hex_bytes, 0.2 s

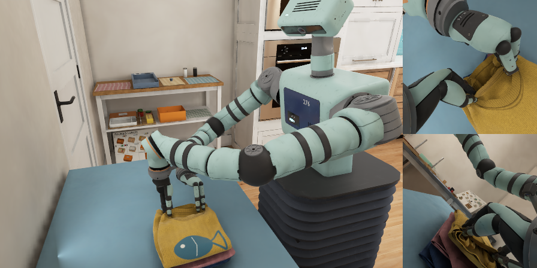R -11 519 676, 21 76 -61, 24 -65 -72, 0, tips 11 32 106, 18 42 105, 2 42 107. L -102 519 651, 21 76 -61, 24 -65 -72, 0, tips 10 -33 104, 18 -37 104, 3 -40 106. Base. Camera 588, -1 39 92, 100 2 0

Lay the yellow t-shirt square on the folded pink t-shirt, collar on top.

8008227CE800800800FFF8008008008008008008008008008008237D3800800800FE3800800800800800800800800800800800800
